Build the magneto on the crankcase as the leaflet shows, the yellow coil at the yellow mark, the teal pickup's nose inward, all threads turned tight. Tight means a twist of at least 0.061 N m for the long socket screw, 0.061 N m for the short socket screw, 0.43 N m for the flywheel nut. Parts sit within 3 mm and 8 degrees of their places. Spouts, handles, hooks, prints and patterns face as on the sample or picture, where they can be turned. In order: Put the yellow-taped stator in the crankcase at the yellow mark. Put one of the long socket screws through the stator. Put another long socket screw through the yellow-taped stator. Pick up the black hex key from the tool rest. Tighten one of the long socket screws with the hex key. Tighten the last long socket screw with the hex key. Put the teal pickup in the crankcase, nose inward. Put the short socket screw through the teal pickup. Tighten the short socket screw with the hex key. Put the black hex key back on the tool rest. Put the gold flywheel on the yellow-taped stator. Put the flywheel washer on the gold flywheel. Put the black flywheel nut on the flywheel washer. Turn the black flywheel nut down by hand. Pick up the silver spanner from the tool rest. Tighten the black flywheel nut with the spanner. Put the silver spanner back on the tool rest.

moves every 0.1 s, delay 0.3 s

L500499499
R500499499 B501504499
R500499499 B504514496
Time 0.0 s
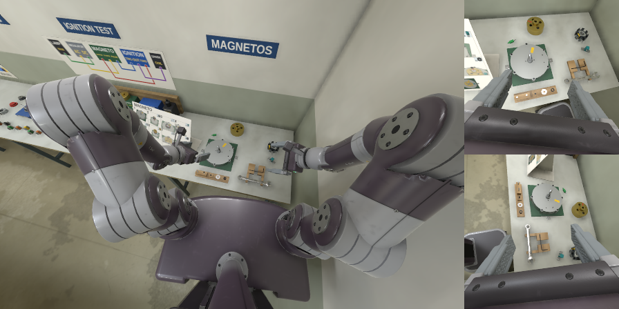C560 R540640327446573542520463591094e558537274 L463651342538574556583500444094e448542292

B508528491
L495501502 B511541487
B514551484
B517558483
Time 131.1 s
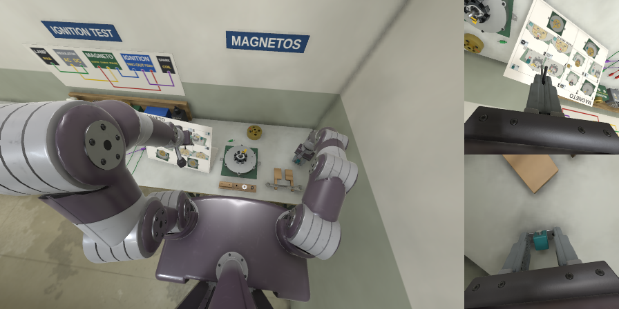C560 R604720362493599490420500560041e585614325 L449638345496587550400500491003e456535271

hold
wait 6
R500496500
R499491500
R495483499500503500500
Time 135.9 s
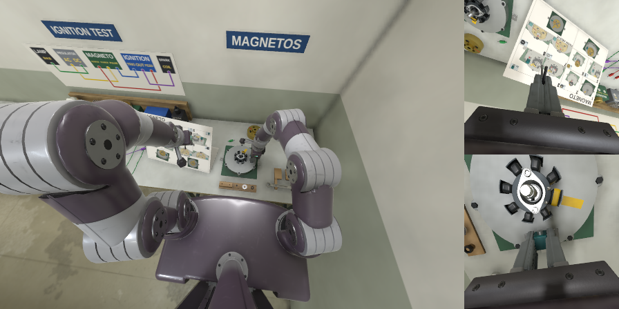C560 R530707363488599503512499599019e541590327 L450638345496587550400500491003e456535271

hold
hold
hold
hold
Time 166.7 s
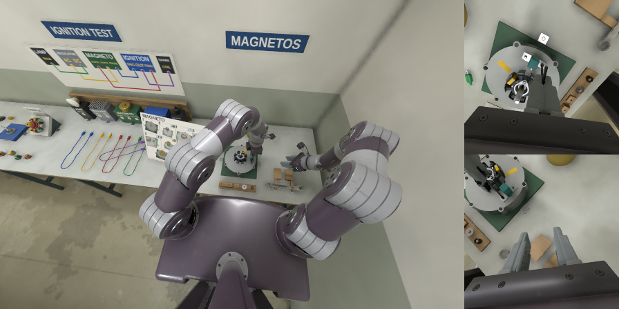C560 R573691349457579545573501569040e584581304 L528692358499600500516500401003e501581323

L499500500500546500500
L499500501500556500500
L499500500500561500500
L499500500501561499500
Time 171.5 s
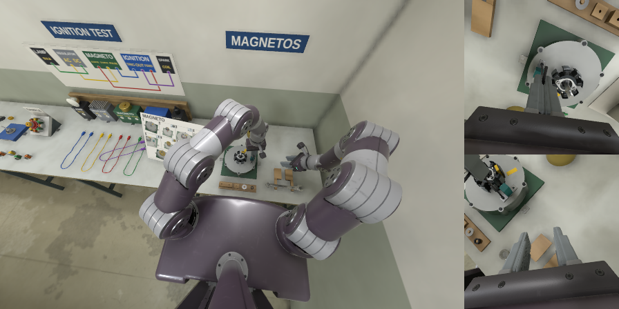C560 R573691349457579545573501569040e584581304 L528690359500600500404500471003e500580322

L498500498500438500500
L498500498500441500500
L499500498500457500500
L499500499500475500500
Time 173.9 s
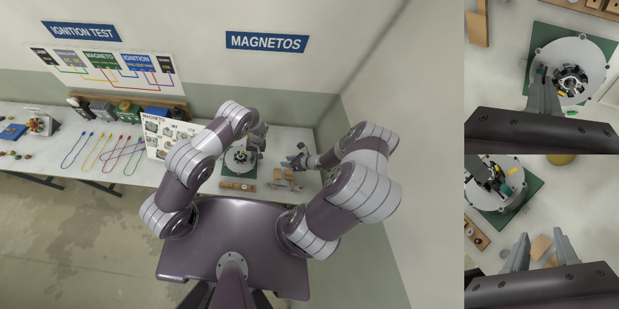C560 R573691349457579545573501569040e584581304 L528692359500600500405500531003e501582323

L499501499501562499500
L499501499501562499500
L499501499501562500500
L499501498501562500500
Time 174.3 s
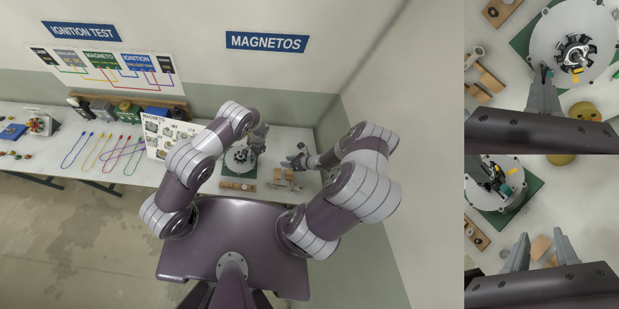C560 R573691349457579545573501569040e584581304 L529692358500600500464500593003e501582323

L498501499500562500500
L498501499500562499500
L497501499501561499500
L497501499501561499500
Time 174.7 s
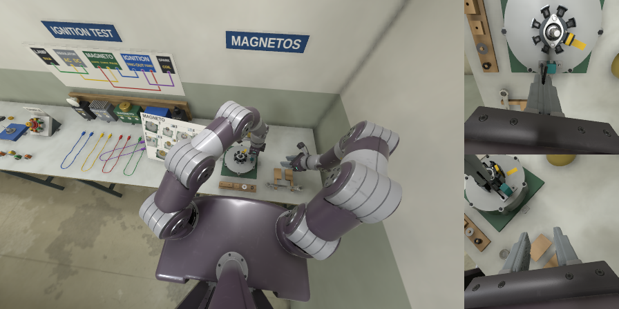C560 R573691349457579545573501569040e584581305 L529692358500600500550500587003e501582323

L498501499501562500500
L498501500501560500500
L498501500501546500500
L498500500501530499500
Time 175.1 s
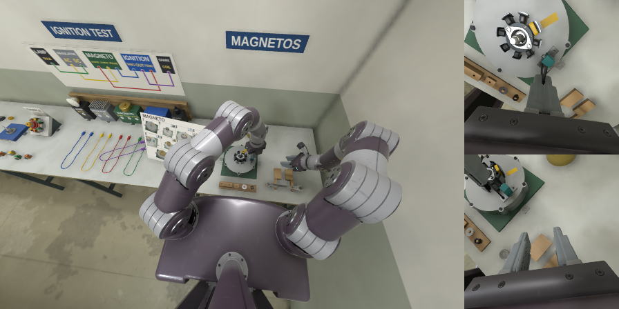C560 R573691349457579545573501569040e584581305 L528692358500600499599500516003e501582323

L498497500501515500500
L499494500500502500500
L499494500500483500500
L499497499500466500500
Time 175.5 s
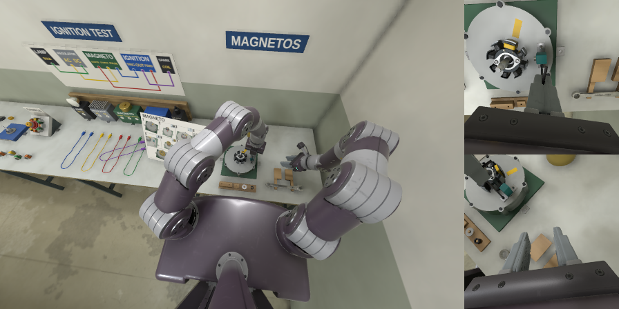C560 R573691349457579545573501569040e584581304 L528692358500600500591500459003e500581323

L500499498500451500500
L501499499500443500500
L500499499500440501500
L500499500500439501500
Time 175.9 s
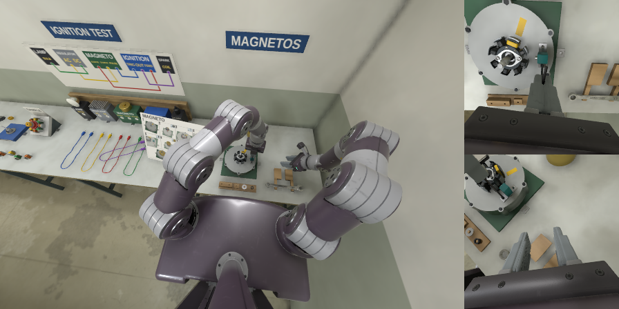C560 R573691349457579545573501569040e584581304 L528691358500600500599500489003e500580322

L500499500500438500500
L500499500500438500500
L499499499500438500500
L499499500499439500500
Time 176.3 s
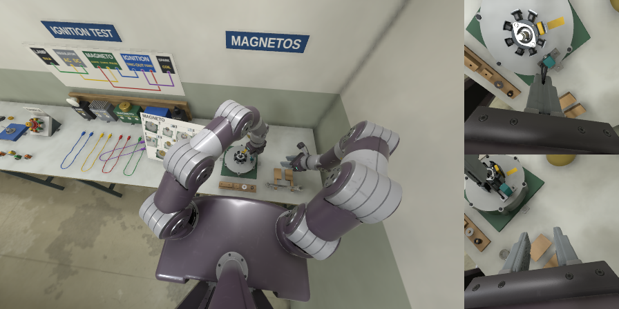C560 R573691349457579545573501569040e584581304 L528691358500600500572500569003e500581322

L499499500499439500500
L499499500500438500500
L499499500500438501500
L498499500500439500500
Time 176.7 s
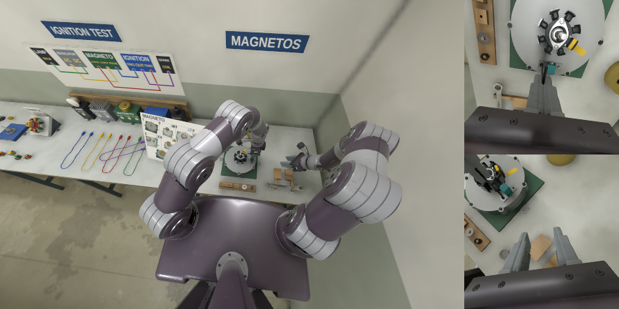C560 R573691349457579545573501569040e584581304 L529691358500600500492500600003e500581322

L498499500500439500500
L498499500500438500500
L498499500499438500500
L498499499500438500500
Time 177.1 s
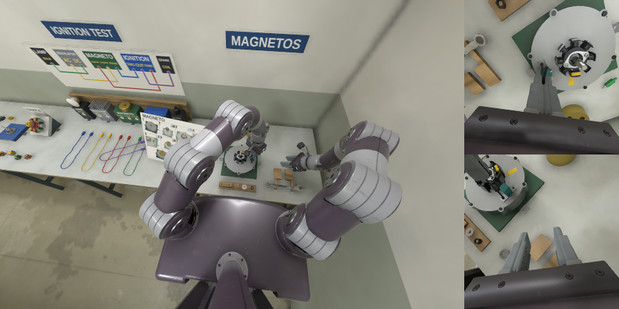C560 R573691349457579545573501569040e584581304 L528691359500600500418500557003e500581322

L498499499500438500500
L498499498500439500500
L498499499500438500500
L498499499500438500500
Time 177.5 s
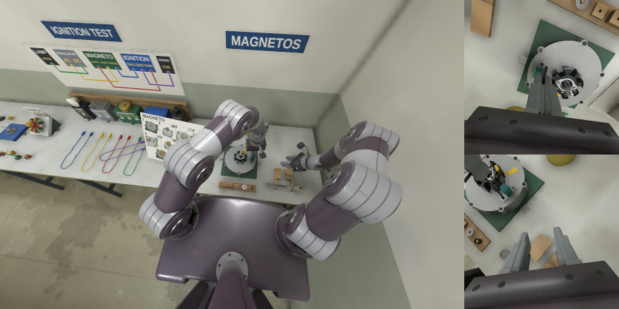C560 R573691349457579545573501569040e584581304 L528691359500600500404500471003e500581322

L498499498500438500500
L498500498500442500500
L499500499500457500500
L499500499500475500500
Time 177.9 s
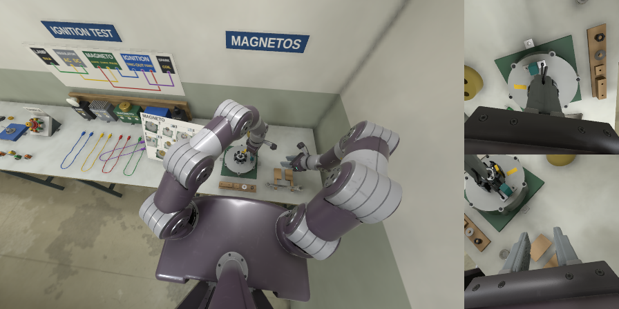C560 R573691349457579545573501569040e584581304 L528691359500600500462500408003e500580322

L499501499500489500500
L499502499
L499502499500499500500
L499503499
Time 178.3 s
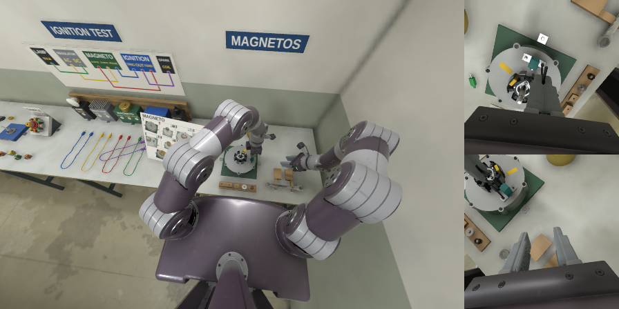C560 R573691349457579545573501569040e584581304 L528691358500600500515500401003e500581322

hold
hold
L499501499
L499498499
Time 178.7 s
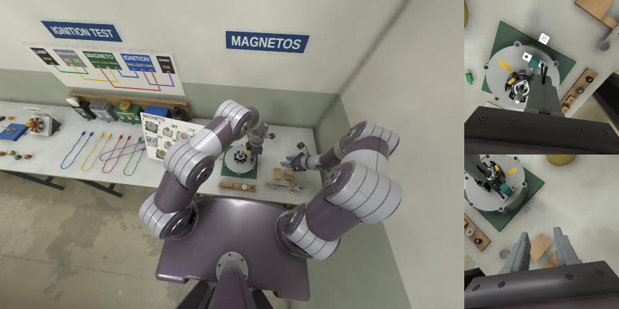C560 R573691349457579545573501569040e584581305 L528691359500600500517500401003e500581323

hold
hold
hold
L499500498
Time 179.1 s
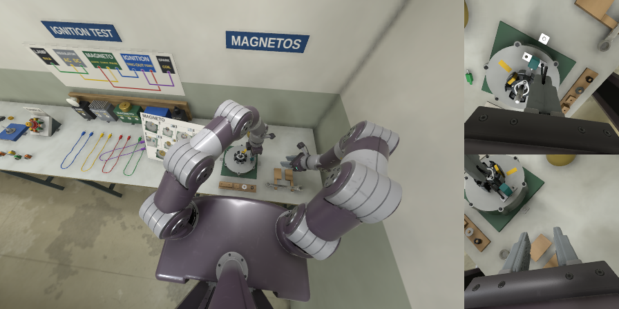C560 R573691349457579545573501569040e584581304 L528691358500600500517500401003e500581322

L499501498
L499501499
hold
L499500499
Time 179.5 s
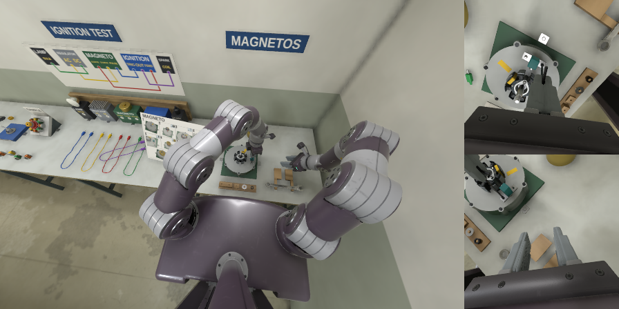C560 R573691349457579545573501569040e584581304 L528691358500600500516500401003e500581322

hold
L499499499500502500500
L499500500500515500500
L499500500500530500500
L499500500500545500500
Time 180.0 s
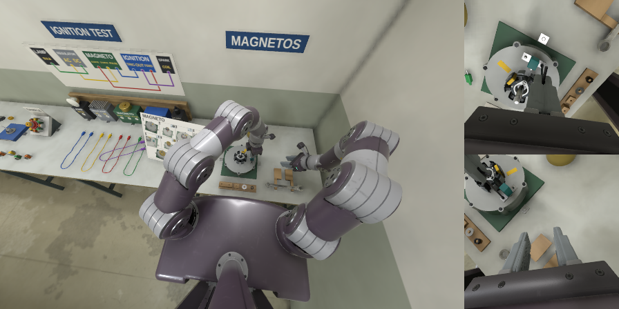C560 R573691349457579545573501569040e584581304 L528692358500600500516500401003e500581322

L499500500500555499500
L499500500500560499500
L500500500501562499500
L500500500501562500500
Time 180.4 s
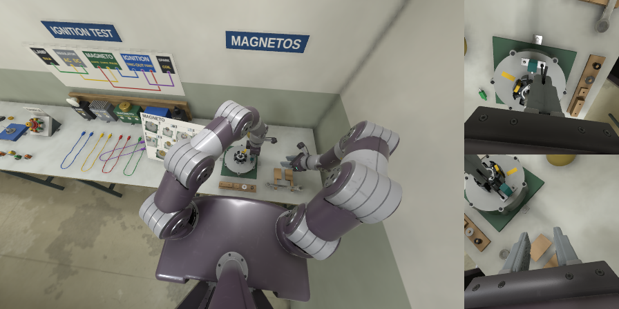C560 R573691349457579545573501569040e584581304 L528692358500600500468500405003e500582323

L500499499501562500500
L500499499501562500500
L500499499500562499500
L500499499500561499500
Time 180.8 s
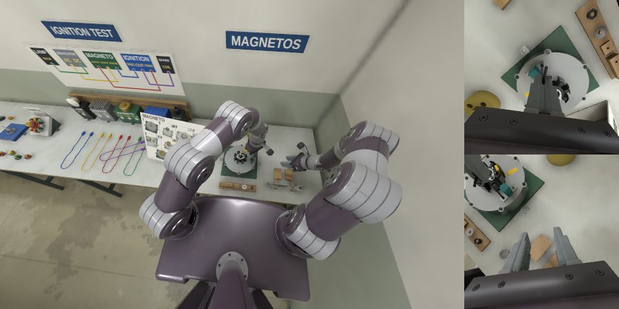C560 R573691349457579545573501569040e584581304 L528692359500600500406500465003e501582323

L499499499501561500500
L499499499501562500500
L500499499501562500500
L499499499500561500500
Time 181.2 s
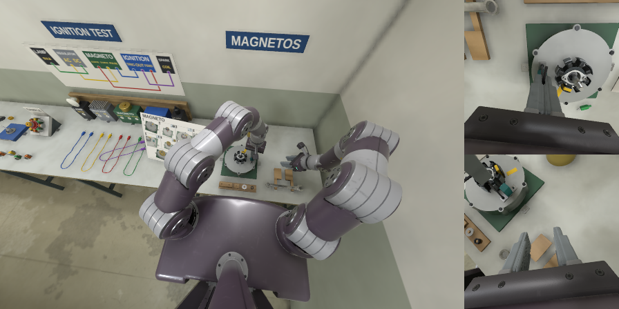C560 R573691349457579545573501569040e584581304 L529692358500600499409501541003e501582323

L499499498501561499500
L499499498501561499500
L499500498501562500500
L499500499500562500500
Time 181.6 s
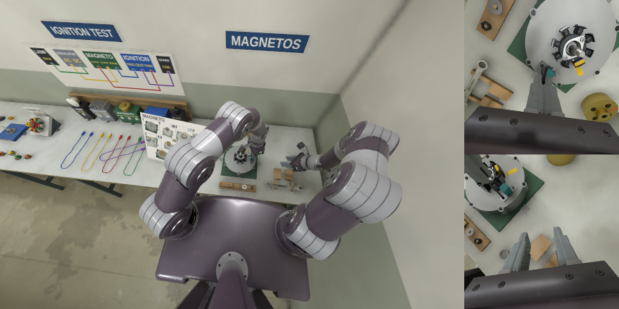C560 R573691349457579545573501569040e584581304 L529692358500600499485501599003e501582322

L498500499500562499500
L498500499500561499500
L498500499501561499500
L498500499501562500500
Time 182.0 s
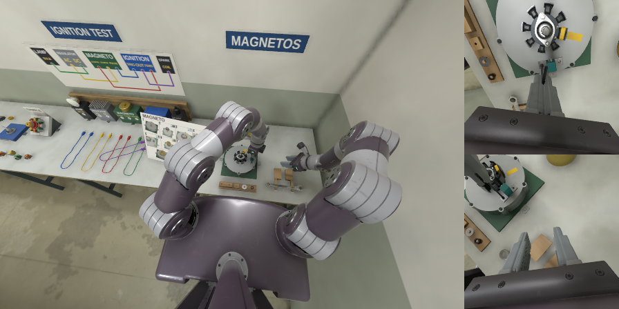C560 R573691349457579545573501569040e584581304 L529692358500600500568501574003e501582323

L498500499501559500500
L498500500501546500500
L498499500500530499500
L498496500500514499500
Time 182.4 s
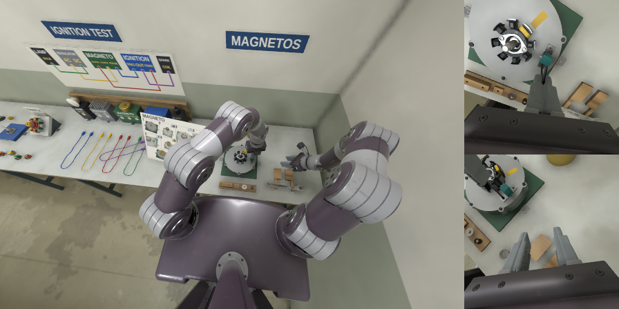C560 R573691349457579545573501569040e584581304 L528692358500600500600500494003e501582322

L499493499501502500500
L499494499501483500500
L500497499500466500500
L500499499499451500500
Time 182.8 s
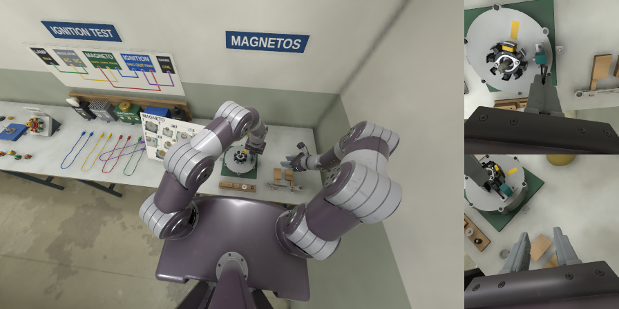C560 R573691349457579545573501569040e584581304 L528692358500600500591500459003e500581322

L500499499500443501500
L500499499500440501500
L500499499500439500500
L500499500500439500500
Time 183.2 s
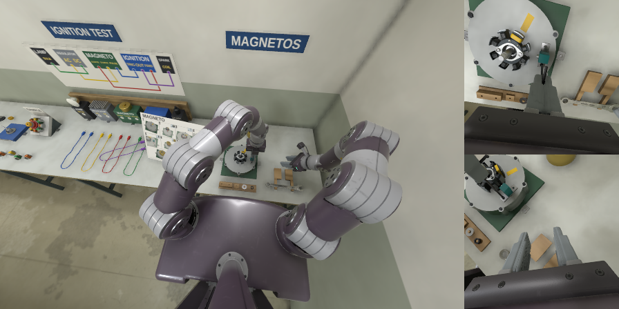C560 R573691349457579545573501569040e584581304 L528691358500600500599500511003e500580322

L499499500500439500500
L499499500499439500500
L499499500499438500500
L499499500500438500500
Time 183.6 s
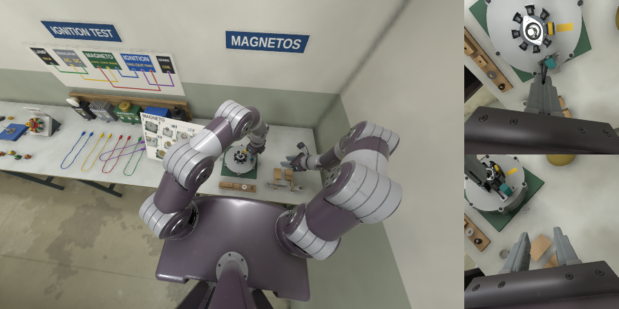C560 R573691349457579545573501569040e584581304 L529691358500600500555500583003e500581322

L499499500500438500500
L499499500500439500500
L499499500499439500500
L498499500499438500500
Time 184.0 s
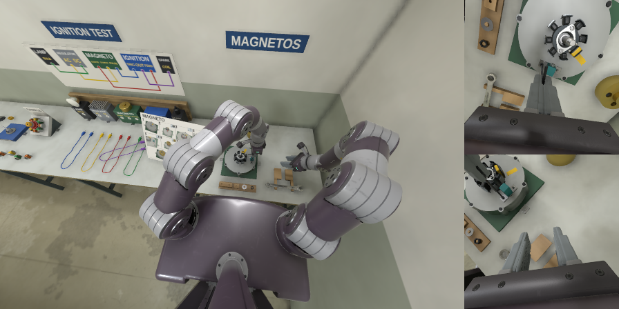C560 R573691349457579545573501569040e584581304 L529691358500600500470500595003e500581322

L498499500500438501500
L498499499500439501500
L498499499500439500500
L498499499500438500500
